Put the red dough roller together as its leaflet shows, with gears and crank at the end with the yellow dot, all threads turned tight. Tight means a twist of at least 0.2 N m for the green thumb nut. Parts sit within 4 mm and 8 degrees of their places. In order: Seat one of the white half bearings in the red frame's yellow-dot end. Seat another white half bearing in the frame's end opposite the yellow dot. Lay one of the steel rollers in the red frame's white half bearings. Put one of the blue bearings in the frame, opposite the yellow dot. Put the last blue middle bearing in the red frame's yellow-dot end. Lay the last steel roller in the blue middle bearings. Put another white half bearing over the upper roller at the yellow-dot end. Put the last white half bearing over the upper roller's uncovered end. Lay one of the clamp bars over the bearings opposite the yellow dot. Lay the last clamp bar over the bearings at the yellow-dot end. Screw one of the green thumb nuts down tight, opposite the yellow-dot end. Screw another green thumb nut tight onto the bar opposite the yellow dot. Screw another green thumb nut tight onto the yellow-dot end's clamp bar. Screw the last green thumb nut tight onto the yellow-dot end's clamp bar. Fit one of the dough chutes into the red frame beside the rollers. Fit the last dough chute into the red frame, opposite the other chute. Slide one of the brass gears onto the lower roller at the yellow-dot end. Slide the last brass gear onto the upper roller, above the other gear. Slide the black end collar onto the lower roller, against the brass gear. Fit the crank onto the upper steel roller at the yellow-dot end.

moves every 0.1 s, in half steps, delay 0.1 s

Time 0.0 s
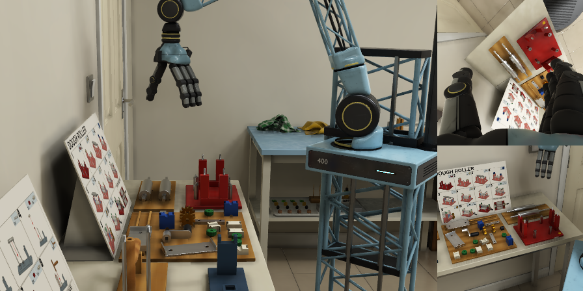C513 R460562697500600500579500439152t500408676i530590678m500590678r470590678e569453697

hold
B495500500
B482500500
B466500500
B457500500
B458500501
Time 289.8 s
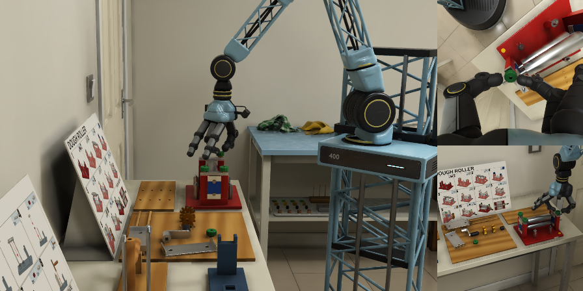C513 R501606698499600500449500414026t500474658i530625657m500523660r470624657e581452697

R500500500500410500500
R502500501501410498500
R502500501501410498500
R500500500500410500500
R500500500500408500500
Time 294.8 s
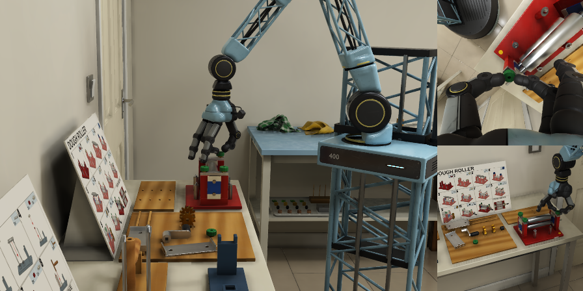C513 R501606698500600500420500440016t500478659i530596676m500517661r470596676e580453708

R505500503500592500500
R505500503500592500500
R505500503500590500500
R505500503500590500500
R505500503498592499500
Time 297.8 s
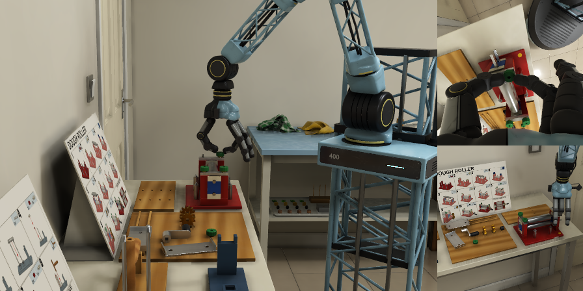C513 R502606698500600500595500469016t500478659i530596676m500517661r470596676e581458668

R499502502500520500500e493526437
R499502502500520500500e494530435
R499502502500520500500t500504497m500492496e492536428
R499502502500522500500t500500501m500499500e488544419
R499502502503524500500t500499500m500501500e487554410
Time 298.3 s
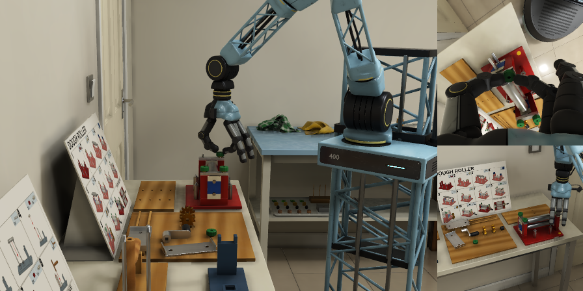C513 R502606698500600499587500451016t500478659i530596676m500517661r470596676e580465652

R499502502503526500500e483566405
R497502500500524500500t500498500m500501500e482572407
R497502500500514500500t500498500m500502500e486552439
Rt500495500i500502499m500506500r500502499
Rt500496499i500515492m500508499r500515491
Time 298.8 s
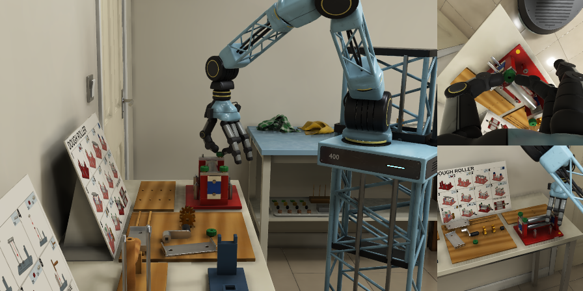C513 R501606698500600500577500436019t500476659i530596676m500518661r470596676e576479631

Rt500498499i500519489m500505499r500517490
R500500500500500500500t500501499i500519488m500501499r500516490
R500500500500496500500i500515489r500515489e499504494
R500500500500476500500i500510492r500512491e496514485
R500500500500452500500i500506495r500509493e500502497
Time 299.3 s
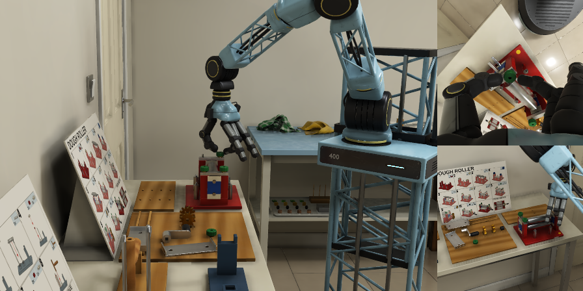C513 R501607698500600500579500438027t500474658i530620661m500524660r470618663e576480630

R502500501500426500500i500503497
R502500501500410500500i500502498
R502498501499402502500
R500498500500398500500
R500498500500396500500
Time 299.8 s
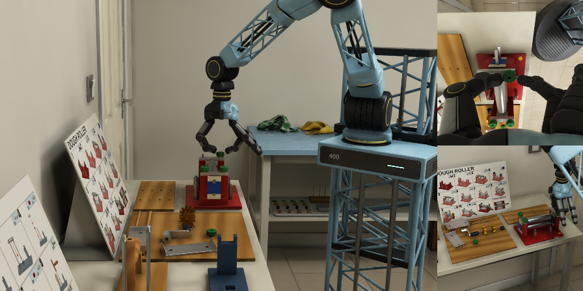C513 R501607698500600500600500499027t500474658i530624657m500524660r470624657e578473639

R500500500500398500500
R500500500500398500500
R500498500500398500500
R500498500500398500500
R500500500499398502500
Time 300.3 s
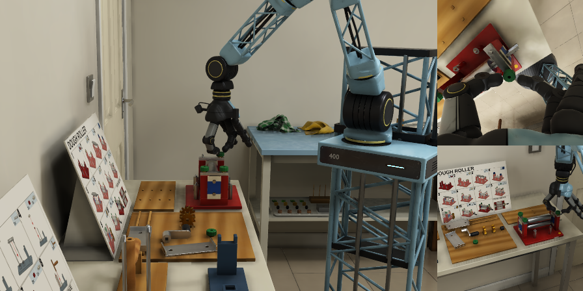C513 R501607698500600500551500586027t500474658i530624657m500524660r470624657e579462657

R500500500499398502500
R500498500500398500500
R500498500500400500500
R500500500500402500500
R500500500500404500500
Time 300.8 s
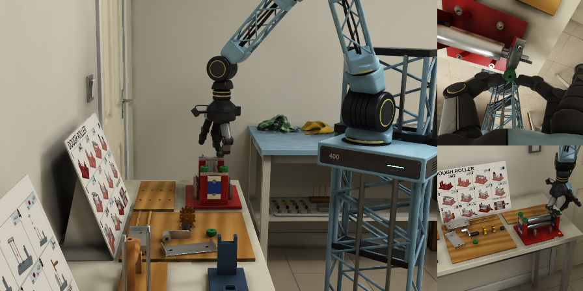C513 R501607698500600500461500592027t500474658i530624657m500524660r470624657e580457672

R500500500500404500500
R500498500500406500500
R500498500500406500500
R500500500500406500500
R500500500500406500500
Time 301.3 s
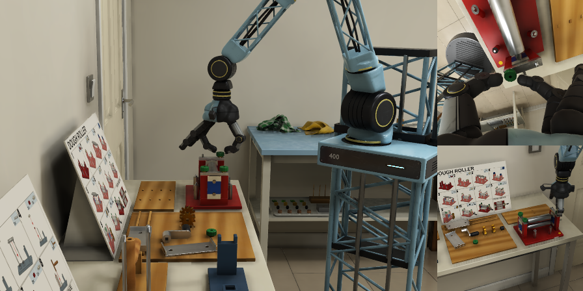C513 R501606698500600500407500537027t500474658i530624657m500524660r470624657e581454681

R500500500500406500500
R500500500500406500500
R500500500500408500500
R501500498500410500500
R503500500500410500500
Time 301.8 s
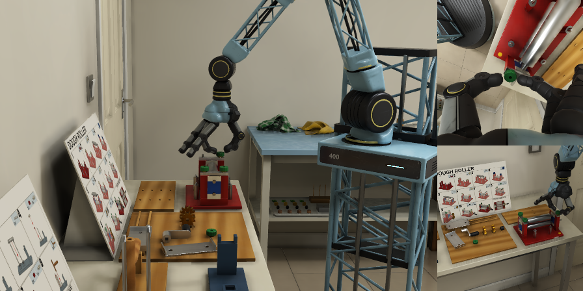C513 R501607698499600500416500446027t500474658i530624657m500524660r470624657e581453688

R502500501500410500500
R500500500500410500500
R500500500501410498500
R502500501501410498500e499500512
R502500501500410500500
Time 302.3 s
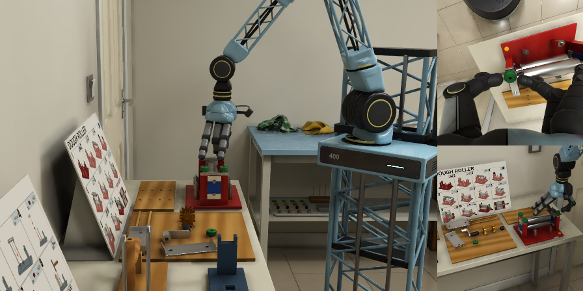C513 R501607698500600500475500403027t500474658i530624657m500524660r470624657e581453693

R503500500500408500500
R500500500500408500500
R500500500500410500500
R500500500500410500500
R502500501500410500500t500503500m500496500
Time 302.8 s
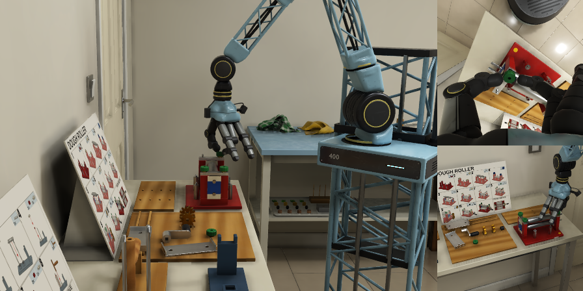C513 R502607698500600500556500417027t500474658i530624657m500524660r470624657e581453698

R500500500500410500500t500505500m500495500
R500500500500412500500m500495500
R502500501500436500500t500500501m500495500
R503500500500466500500t500499500m500495500
R501500498500482500500t500499499m500495500
